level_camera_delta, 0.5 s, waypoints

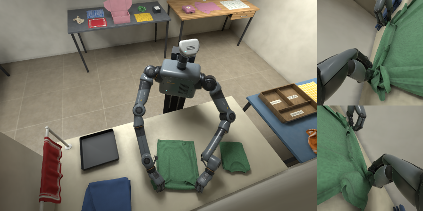R 50 1222 183, 3 88 -47, 70 -35 -63, 0, tips 17 47 120, 25 61 125, 6 59 124, -13 54 121. L 328 1222 178, -5 88 -46, 73 35 59, 0, tips 15 -46 120, 25 -59 125, 6 -59 125, -13 -53 121. Base. Camera 1252, 3 81 59, 100 -4 0

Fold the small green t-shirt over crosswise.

R500500500501499500548t500466503i502517500m500517500r498521500 L500500500500501500548t502532503i502481500m500482499r498478499 B500500500
